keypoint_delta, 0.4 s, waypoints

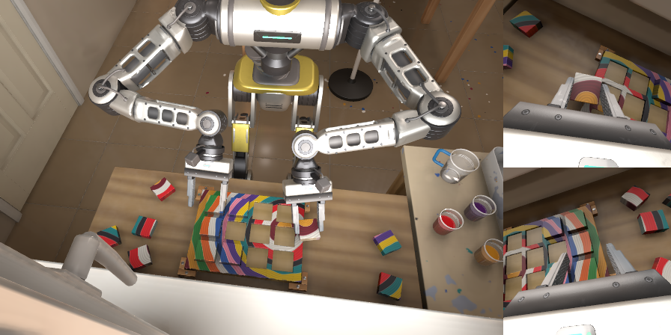R -127 768 386, -11 73 -67, -99 1 17, 70. L 129 779 326, 7 74 -67, -100 1 -10, 49. Base. Camera 1643, -1 84 54, 100 2 0

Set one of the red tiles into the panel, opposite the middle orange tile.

R410502486490496494492495502 L462500495474498513454499485 B500500500
